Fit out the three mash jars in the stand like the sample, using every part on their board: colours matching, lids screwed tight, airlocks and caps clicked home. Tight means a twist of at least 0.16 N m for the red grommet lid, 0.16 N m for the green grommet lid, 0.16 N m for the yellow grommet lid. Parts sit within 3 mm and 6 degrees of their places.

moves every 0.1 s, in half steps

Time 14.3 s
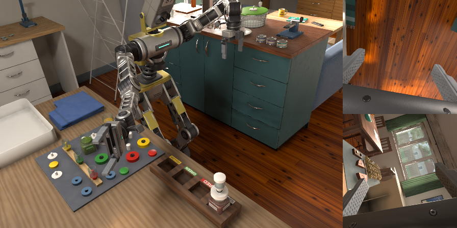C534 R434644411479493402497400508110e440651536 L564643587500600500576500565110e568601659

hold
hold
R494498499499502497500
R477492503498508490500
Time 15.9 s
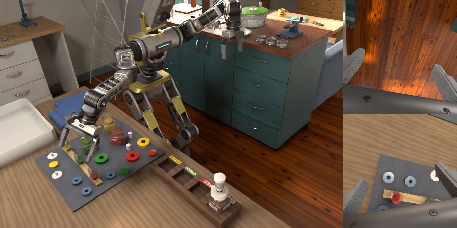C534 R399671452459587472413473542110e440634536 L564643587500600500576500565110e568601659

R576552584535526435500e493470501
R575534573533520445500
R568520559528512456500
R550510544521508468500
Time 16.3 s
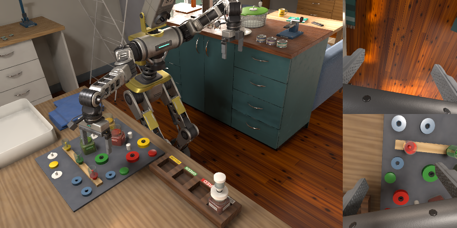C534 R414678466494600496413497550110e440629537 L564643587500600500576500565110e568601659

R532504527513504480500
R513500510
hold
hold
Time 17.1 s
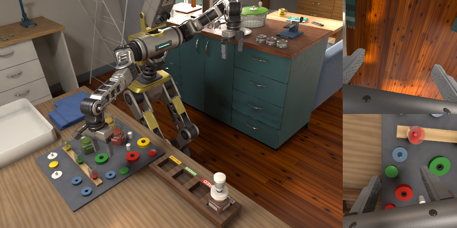C534 R417690468500600500414500551056e441633536 L564643587500600500576500565110e568601659

R500612500
R500608500
R500582500
R500552500
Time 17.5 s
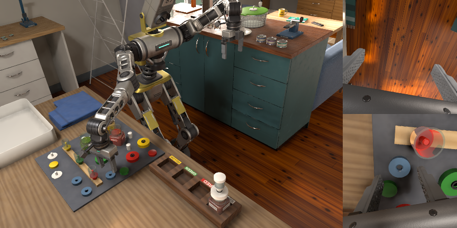C534 R417711468500600500414500551056e440645536 L564643587500600500576500565110e568601659

R500524500
R500508500
hold
hold
R500512500
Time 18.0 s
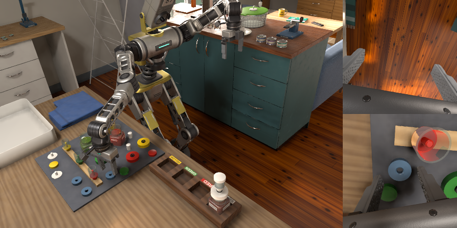C534 R417713468500600500414500551056e440647536 L564643587500600500576500565110e568601659

R502526501
R502530501
R500526500
R500518500
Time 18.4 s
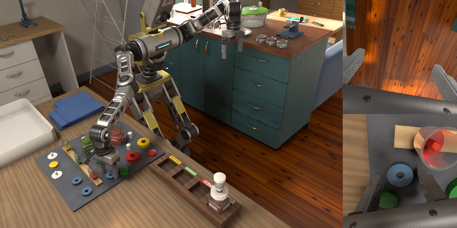C534 R417719468500600500414500551056e439650536 L564643587500600500576500565110e568601659

R500512500500500500478
hold
hold
hold
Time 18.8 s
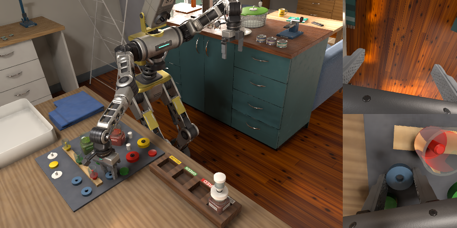C534 R417720469500600500414500551040e438651536 L564643587500600500576500565110e568601659

R500496500
R500480500500500500492
R500458500
R497428501
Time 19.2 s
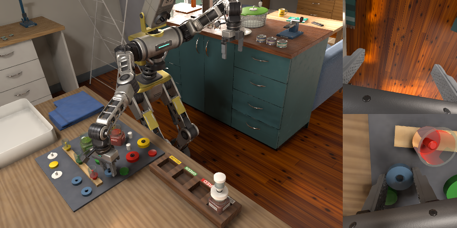C534 R417716468500600500414500551040e440648536 L564643587500600500576500565110e568601659

R488410508
R460420522
R433442534
R408470545
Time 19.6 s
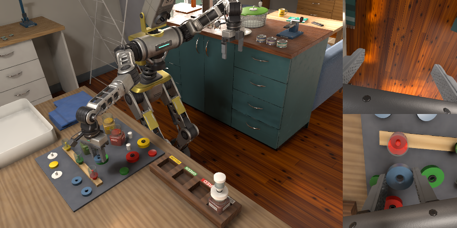C534 R407698474501600500414501551040e442638536 L564643587500600500576500565110e568601659

R396488552
R391498554e469482497
R391500552
R392500555
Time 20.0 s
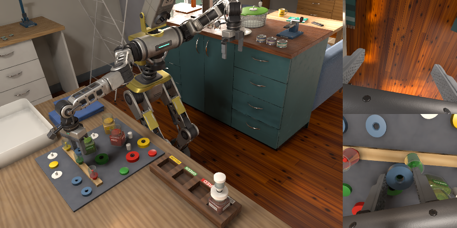C534 R386698484501600500414501551040e435634536 L564643587500600500576500565110e568601659

R392500555499502502500
R391500552
R391500552
R393504553
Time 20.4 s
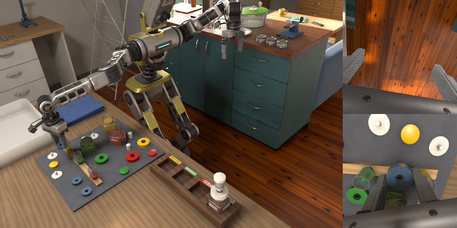C534 R362698496500600500414500551040e422633535 L564643587500600500576500565110e568601659

R396510552
R410532545
R433554534
R461556518
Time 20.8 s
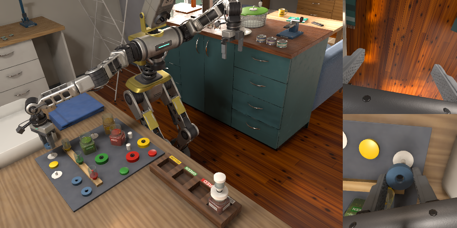C534 R341706507500600500414500552040e406637537 L564643587500600500576500565110e568601659

R486544507
R499524502
R501508498
hold
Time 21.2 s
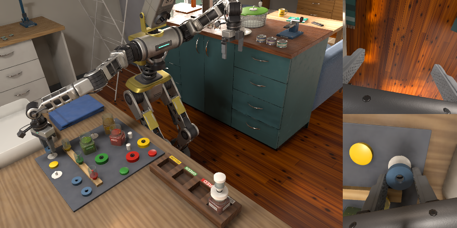C534 R341711507500600500414500551040e404640538 L564643587500600500576500565110e568601659

R500500500
R502502501
R503516499
R501530498
R498534499
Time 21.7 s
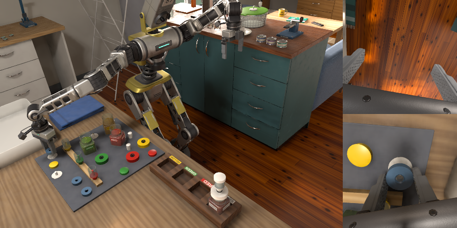C534 R341713507500600500414500551040e404641538 L564643587500600500576500565110e568601659

R500530500
R500520500
R500512500
hold
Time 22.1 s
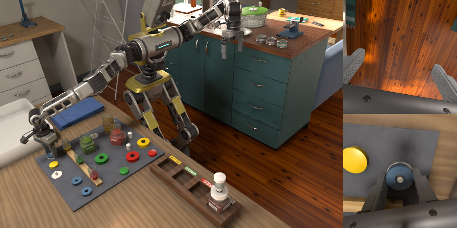C534 R341719507500600500414500551040e403644538 L564643587500600500576500565110e568601659

R500502500502500501510
R500500500502500501507
hold
hold
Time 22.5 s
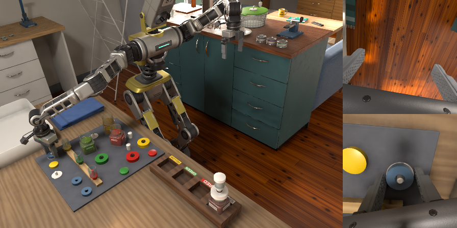C534 R341719507500600501414499551047e403644538 L564643587500600500576500565110e568601659

R500498500
R500492500
R500484500
R500488500
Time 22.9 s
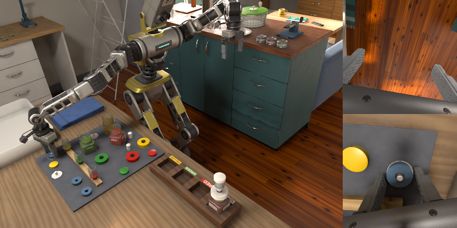C534 R341718507500600500414499551047e403643538 L564643587500600500576500565110e568601659

R500496500501500498460
R500500500501500498460
R500500500500502500476
hold
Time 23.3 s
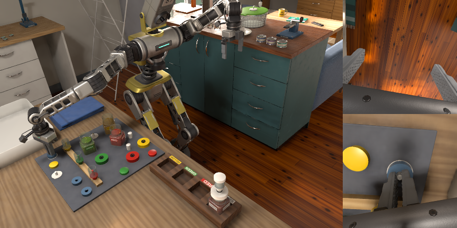C534 R341717507500600501415500552008e403643538 L564643587500600500576500565110e568601659

R500498500
R500482500
R502460501
R505430504
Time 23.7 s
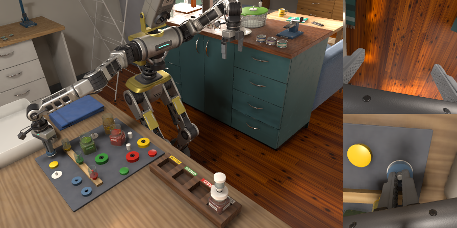C534 R341711507500600501415500552008e404641538 L564643587500600500576500565110e568601659

R512406508500498500500
R527406518
R545420531
R567438545
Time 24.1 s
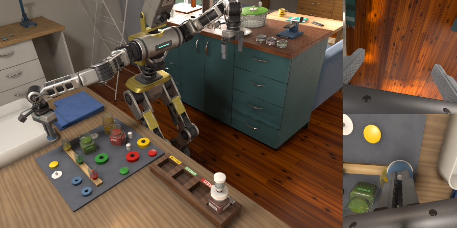C534 R348692512500600500414500552008e414630536 L564643587500600500576500565110e568601659

R584454557
R594470564
R597484567e606484512
R597496567501498498500e603492519
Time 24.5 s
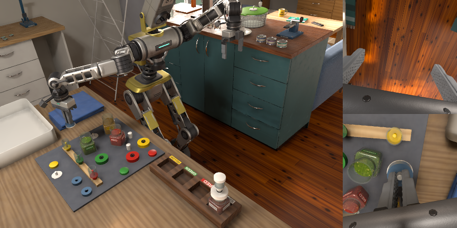C534 R369686526500600499414500551008e437623538 L564643587500600500576500565110e568600659

R598500570
R600502571
R598504570
R595506566
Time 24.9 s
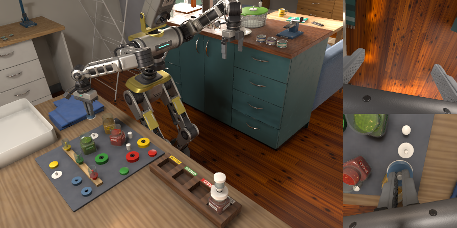C534 R390686541500600499414501551008e459621545 L564643587500600500576500565110e568601659

R590508564503498499500
R569510551
R544512533
R520510515
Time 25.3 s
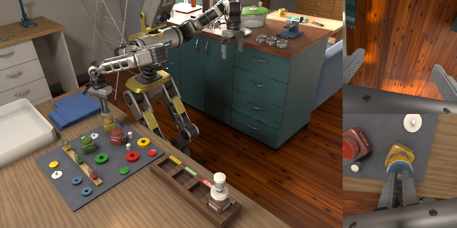C534 R403688550500600499413500550008e474622555 L564643587500600500576500565110e568601659

R507504505
hold
hold
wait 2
R501500498
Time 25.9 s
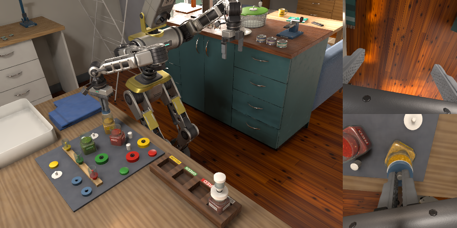C534 R403688550500600500413500550008e474623556 L564643587500600500576500565110e568601659

hold
hold
hold
R500514500
R500528500
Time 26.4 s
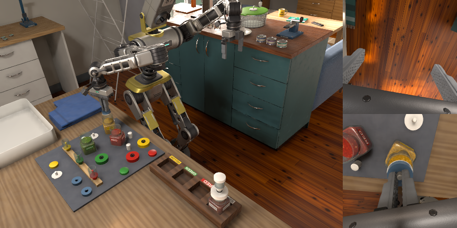C534 R403689550500600500413500550008e474623556 L564643587500600500576500565110e568601659

R498530499
R498528499
R500524500
R500522500
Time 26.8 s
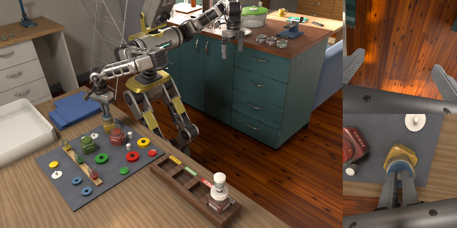C534 R403696550500600500413500550008e474627554 L564643587500600500576500565110e568601659

R500520500
R500516500
R500512500
R500510500
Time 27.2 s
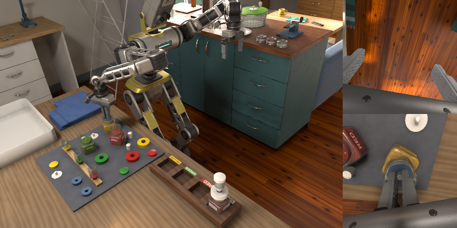C534 R403699550500600500413500550008e474629553 L564643587500600500576500565110e568601659

R500506500
R500502500502500501507
hold
hold
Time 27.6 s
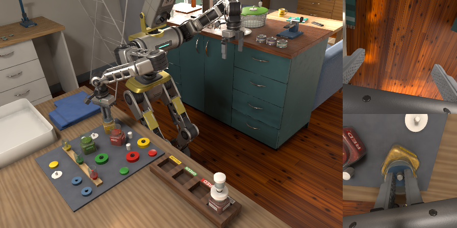C534 R403700550500600501413500550015e474629553 L564643587500600500576500565110e568601659

hold
R500498500
R500482500
R493468495500500500505
R468468473
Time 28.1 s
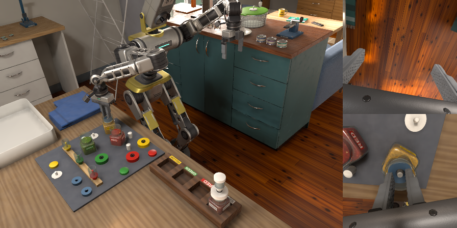C534 R403697549500600501413500550019e473627554 L564643587500600500576500565110e568601659

R439478449500500500521
R417488430
R404494420500502500506
R399500416
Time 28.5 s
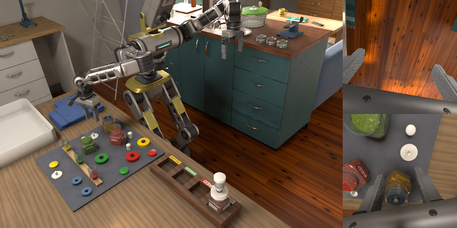C534 R386693535500600501414500551047e457627543 L564643587500600500576500565110e568601659

R399502416
R401508417
R406514421497502501500
R430522441
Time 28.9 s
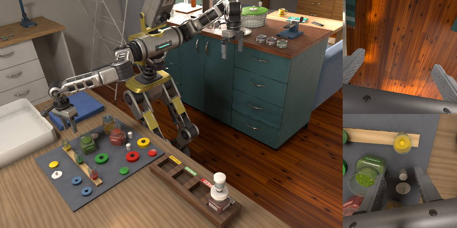C534 R365695517501600502414500551047e433630536 L564643587500600500576500565110e568601659

R459526464
R481516483
hold
hold
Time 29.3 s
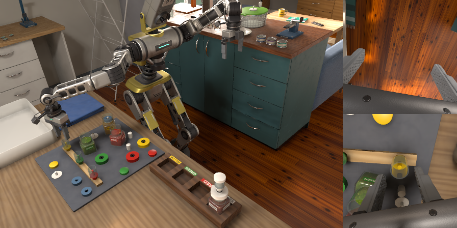C534 R359698513500600501414500552047e426633535 L564643587500600500576500565110e568601659

hold
Re499486502
Re496470505
Re490456509
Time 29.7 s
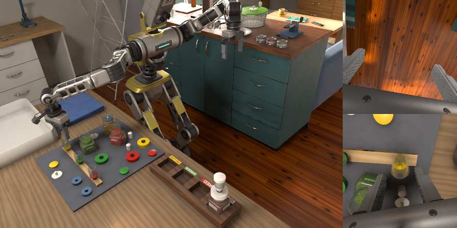C534 R359698513500600500414500551047e426630535 L564643587500600500576500565110e568601659

Re484450511
R500500500e484452512
Re481456513
Re484466512
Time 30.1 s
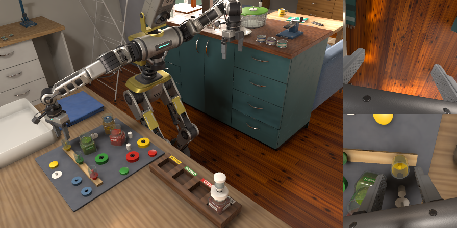C534 R359698513500600500414500551047e422619538 L564643587500600500576500565110e568601659

hold
hold
R500516500499500502500
R501532498
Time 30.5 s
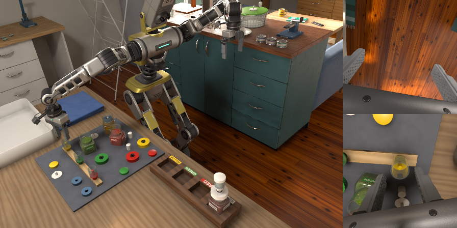C534 R359699513500600500414500551047e421618539 L564643587500600500576500565110e568601659

R500534500
R500528500
R500522500
R500514500500500500476
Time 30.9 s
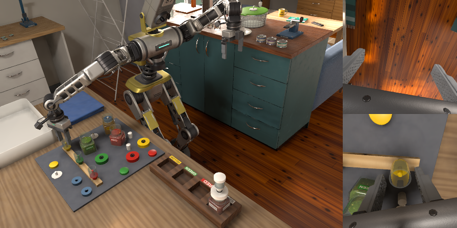C534 R359706513500600500414500551047e420621538 L564643587500600500576500565110e568601659

R500506500
hold
hold
Re497492503
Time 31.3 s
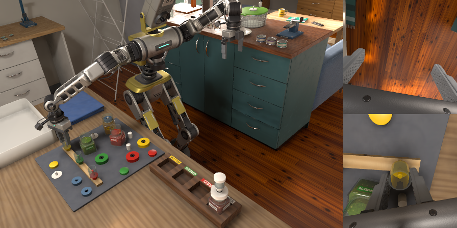C534 R359706513500600500414500551033e420621538 L564643587500600500576500565110e568601659

Re483478508
Re472466514
Re468462519
Re467464520
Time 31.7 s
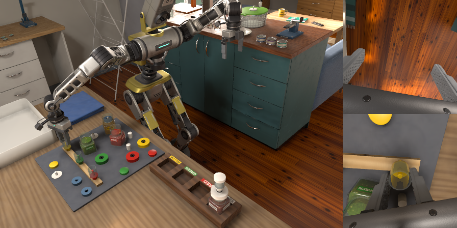C534 R359706513499600500414499551033e415615540 L564643587500600500576500565110e568601659

Re464468521
Re464472521
R498500499e464476521
R498484499e478476519
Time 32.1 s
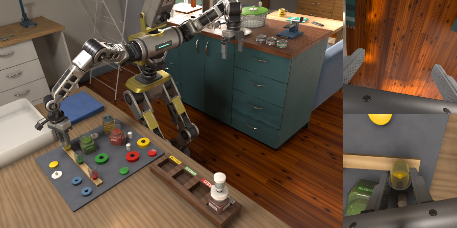C534 R359707513499600500414499551033e407609545 L564643587500600500576500565110e568601659

R500462500
R503426499
R507396499
R523388502500500500500
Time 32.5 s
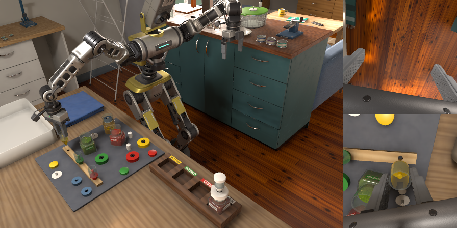C534 R359695512499600500414500551033e411600549 L564643587500600500576500565110e568601659

R544400504
R574422506
R600442507
R619462509500502500500
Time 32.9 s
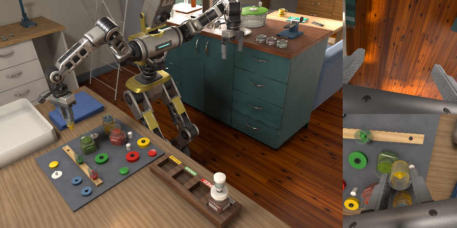C534 R375673514499600499414500552033e427590556 L564643587500600500576500565110e568601659

R627480510e592474539
R629492509501502498500
R629498509
R629502509
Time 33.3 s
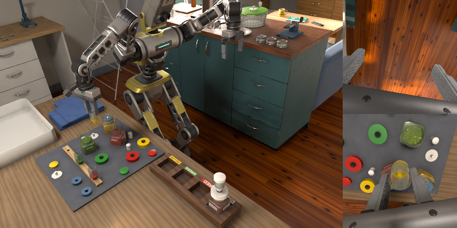C534 R399670516499600499415500553033e448586565 L564643587500600500576500565110e568601659

R629504509
R628510508501502498500
R628518508
R617538508e560524533
